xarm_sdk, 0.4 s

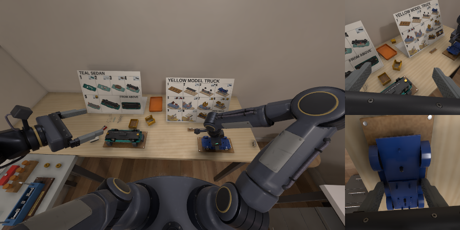R 371 -248 842, 0 -34 -94, 100 -1 0, 66. L 291 304 1144, 71 -55 -44, -66 -74 -13, 110. Base. Camera 47 2 1496, 63 2 -78, 3 -100 0
right.set_servo_cartesian([370.7, -248.0, 841.6, 179.7, 19.6, 89.6])
right.set_gripper_position(511)
left.set_servo_cartesian([290.8, 304.5, 1144.3, -163.4, -62.4, -56.2])
left.set_gripper_position(850)
base.move(0.0, 0.0, 0.0)

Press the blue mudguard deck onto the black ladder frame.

right.set_servo_cartesian([372.6, -245.7, 858.4, 179.4, 19.3, 88.2])
right.set_gripper_position(512)
left.set_servo_cartesian([291.0, 304.4, 1144.2, -163.1, -62.4, -56.5])
base.move(-0.1, 0.0, 0.0)
